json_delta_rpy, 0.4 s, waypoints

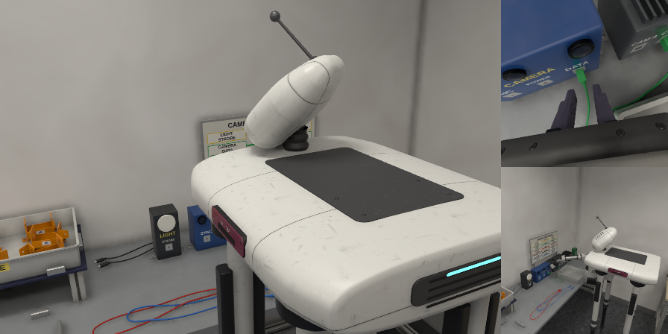R 823 -164 101, 53 -10 -84, -16 -99 2, 26. Base. Camera -586 420 838, 87 -37 -32, -40 -92 -3

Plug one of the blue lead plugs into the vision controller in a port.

{"arm": {"position": {"x": -91.2, "y": 13.3, "z": 5.2}, "rotation": {"roll": -2.4, "pitch": 1.9, "yaw": -25.6}}}
